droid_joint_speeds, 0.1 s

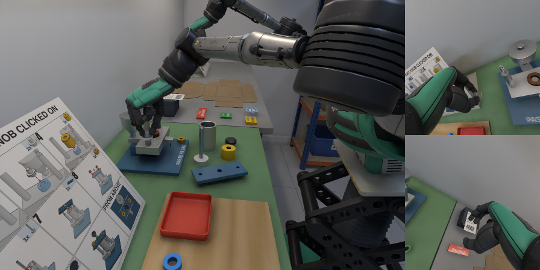R joints 123 51 -85 96 -102 85 -133, 590 -212 271, 0 0 -100, 100 -5 0, 42, tips 15 18 124, 24 75 125, 6 76 125, -10 40 66, -22 39 59. L joints 134 45 -116 103 72 -75 83, 600 202 163, 4 2 -100, -92 -40 -4, 1, tips 16 -34 124, 17 -56 126, 6 -45 63, -10 -43 56, -22 -42 51. Torso joints 180. Base. Camera 358 685 422, 19 -87 -46, -98 -22 2

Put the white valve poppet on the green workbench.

[0.03, -0.01, 0.02, -0.01, 0.01, 0.03, 0.00, 0.56, 0.000, 0.000, 0.000, 0.000, 0.000, 0.000, 0.000, 0.000, 0.000, 0.000, 0.000, 0.000, 0.000, 0.000, 0.000, -0.27, 0.03, -0.28, 0.14, -0.44, 0.31, 0.36, 0.99, 0.000, 0.000, 0.000, 0.000, 0.000, 0.000, 0.000, 0.000, 0.000, 0.000, 0.000, 0.000, 0.000, 0.000, 0.000, -0.011, 0.000, 0.000, 0.00]
